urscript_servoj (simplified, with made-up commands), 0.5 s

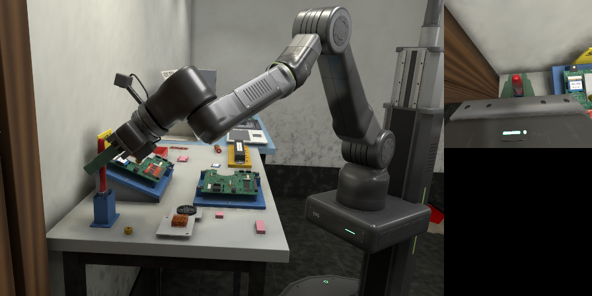R joints -10 52 59 -53 41 76, 846 -26 112, 64 -43 -64, -55 -83 0, 16. Torso joints 301. Camera 988 629 309, -53 -82 -24, -85 53 4
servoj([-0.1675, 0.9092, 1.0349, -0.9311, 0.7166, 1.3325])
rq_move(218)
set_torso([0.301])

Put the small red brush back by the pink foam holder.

servoj([-0.1670, 0.9097, 1.0350, -0.9281, 0.7155, 1.3316])
rq_move(151)
